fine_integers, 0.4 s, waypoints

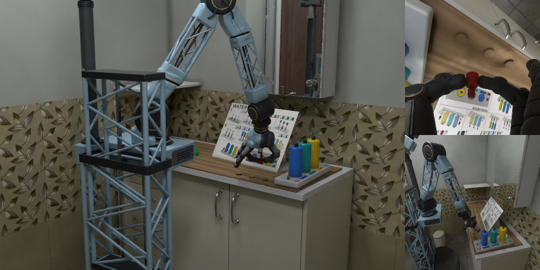R 490 -249 946, 41 19 -89, -39 92 1, 18, tips 0 -23 158, 30 103 172, 0 18 160, -30 103 172. Base. Camera -1356 -1179 1493, 81 54 -20, 56 -83 0
49010,-24902,94630,-5311,26230,1476,1776,0,-2257,15807,3034,10256,17243,0,1848,15972,-3034,10316,17206,0,0,0

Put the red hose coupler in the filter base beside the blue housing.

45125,-34114,94192,-3850,26371,1022,251,0,-2015,15733,3034,10199,17278,0,1380,15755,-3034,10230,17238,-2,0,1
